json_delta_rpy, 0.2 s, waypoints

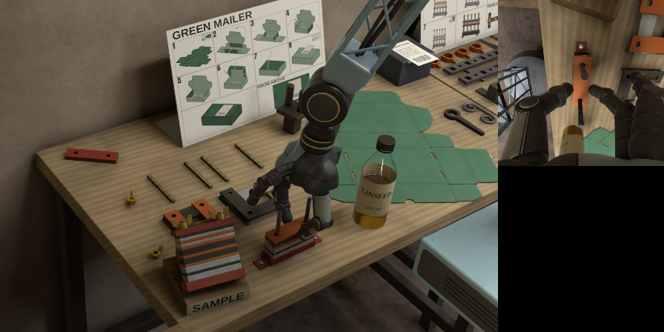R 414 282 72, 3 7 -100, 100 2 4, 27, tips 0 -26 175, 30 95 176, 0 24 178, -30 94 177. Base. Camera -395 1070 1030, 62 -51 -60, -58 -81 8

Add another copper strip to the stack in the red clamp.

{"arm": {"position": {"x": -0.6, "y": -0.5, "z": -0.2}, "grip": 0.22, "thumb": {"thumb_x": 0.0, "thumb_y": -2.6, "thumb_z": 0.0}, "index": {"index_x": 0.0, "index_y": -0.1, "index_z": 0.1}, "middle": {"middle_x": 0.0, "middle_y": 2.9, "middle_z": -0.2}, "ring": {"ring_x": 0.0, "ring_y": -0.1, "ring_z": 0.1}}}
